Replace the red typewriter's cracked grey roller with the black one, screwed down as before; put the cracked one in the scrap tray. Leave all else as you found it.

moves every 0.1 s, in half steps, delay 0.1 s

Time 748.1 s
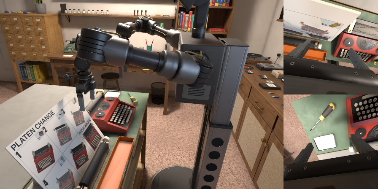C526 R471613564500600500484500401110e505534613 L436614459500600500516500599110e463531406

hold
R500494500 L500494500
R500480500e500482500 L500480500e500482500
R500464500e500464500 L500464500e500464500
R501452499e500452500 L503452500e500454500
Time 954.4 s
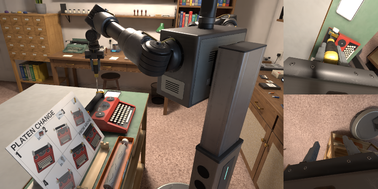C526 R592613612500600500534500406069e644527586 L430599542499600500600501497029e452517484

L500502500500618500500e499502499
L500502500500618500500e500506503
L500502500500618500500e500506503
L500502500500618500500e499506501
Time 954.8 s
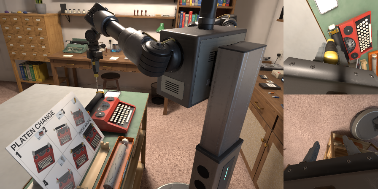C526 R592613612500600500534500406069e644528586 L430599542500600500562500422029e452516483

L500502500500620500500
L497502500500618500500e500500500
L499502501500618500500e499504499
L499502501500618500500e500504500
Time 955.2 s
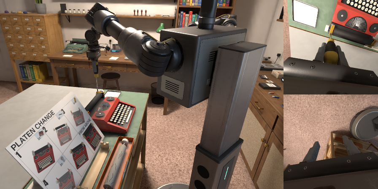C526 R592613612500600500534500406069e644528586 L430599542500600500471500404029e452516484

L499502501500618500500e500502500
L500502500501620499500e499504501
L500502500501618499500e499502501
L500502500501618499500e499504501
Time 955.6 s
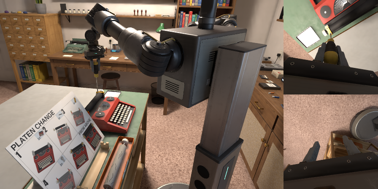C526 R592613612500600500534500406069e644527586 L429599542500600500408500460029e452516484

L501502501500620500500
L501502501500618500500e503502503
L501502501500620500500e499504499
L500502500500620497500e499506501
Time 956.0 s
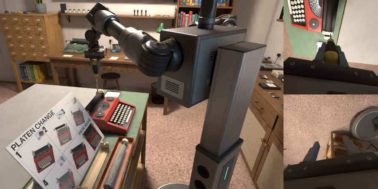C526 R592613612500600500534500406069e644528586 L430599542499600499410500544029e453516484

L500500500500612497500e499500499
L500498500501570499500
L501492501501526499500
L501488501
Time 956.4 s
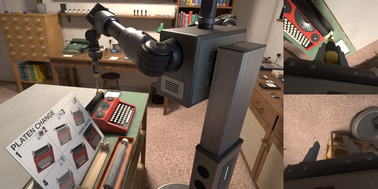C526 R592613612500600500534500406069e644527586 L429599542500600500454500589029e453515484

L501486501500492500500
L499492499500452500500
L499498499500408500500
L499500499500386500500
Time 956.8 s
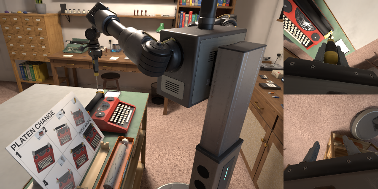C526 R592613612500600500534500406069e644527586 L430597543500600500435500576029e453517484

L500500500500382500500e498514504
L500500497500380500500e499504501
L500498497500382500500e499498499
L501498499500380500500e499500499
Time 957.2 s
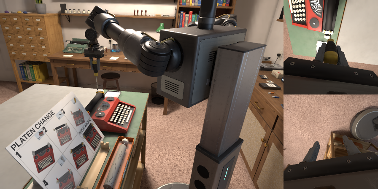C526 R592613612500600500534500406069e644528586 L429597542500600500400500501029e452518485

L501498499500380500500e499498499
L499500499500382500500e497498497
L499500499500382500500e497498497
L501500499500382500500e499498499
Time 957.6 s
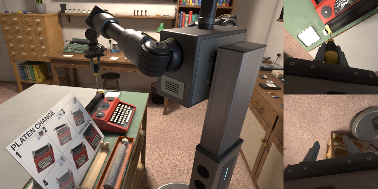C526 R592613612500600500534500406069e644527586 L429597542500600500427500432029e452518484

L501498499500382500500e499498499
L500498500500382500500e500500500
L499498499500382500500e500500500
L501500499500382500500e500498500
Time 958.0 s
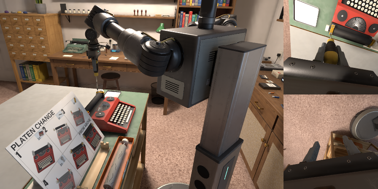C526 R592613612500600500534500406069e644527586 L430597542500600501515500401029e452518484

L501498499500380500500e500498500
L500498500500380500500e501502501
L500500500500380500500e503502503
L500500500500382500500e504500504
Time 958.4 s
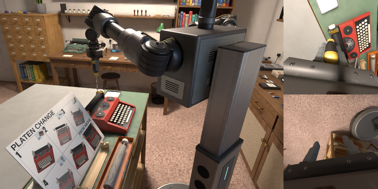C526 R592613612500600500534500406069e644527586 L430597542500600500579501439029e452518484

L501500499500380500500e501500501
L501498499500380500500e503500503
L500500500500388500500e503498500
L500500500500430500500
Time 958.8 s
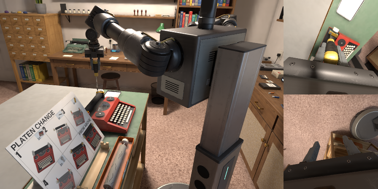C526 R592613612500600500534500406069e644527586 L430597542499600500598501520029e452518485

L500498500500472500500
hold
hold
L501504499
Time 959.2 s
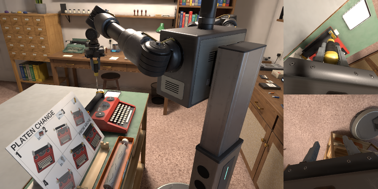C526 R592613612500600500534500406069e644528586 L430597542500600500587501550029e453518485

L501510499
L500512500
L499510499500508500500
L499506499500548500500
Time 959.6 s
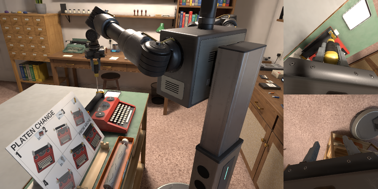C526 R592613612500600500534500406069e644528586 L430598542500600500587501550029e452519485

L500502497500590500500
L501502499500614500500
L499502499500620500500e500488497
L499502499499620499500
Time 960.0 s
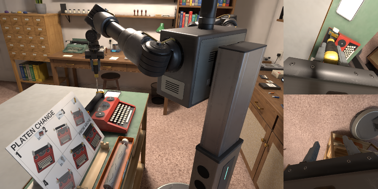C526 R592613612500600500534500406069e644527586 L430599542499600501599501486029e452516483

L500502500499618499500e501502501
L500502500500620500500e499506501
L500502500500618500500e497504497
L499502499500618500500e499502499
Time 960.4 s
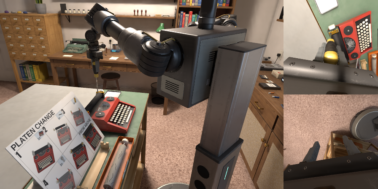C526 R592613612500600500534500406069e644527586 L430599542500600500554500416029e452516483

L500502500500618500500e500502500
L500502500500618500500e500500500
L500502500500620500500e500502500
L500502500500618500500e499502499
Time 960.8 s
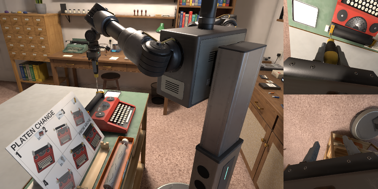C526 R592613612500600500534500406069e644528586 L430599542500600500471500404029e452516484

L499502501500618500500e500506503
L499502501500618500500e501506504
L499502501501618499500
L500502500501618499500e499498499
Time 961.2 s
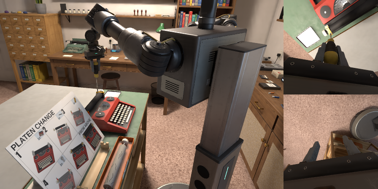C526 R592613612500600500534500406069e644527586 L430599542500600500413500451029e452517484

L501502501500618500500e501502501
L501502501500618500500e501506504
L500502500500620497500e501506504
L500502500500620497500e500502500
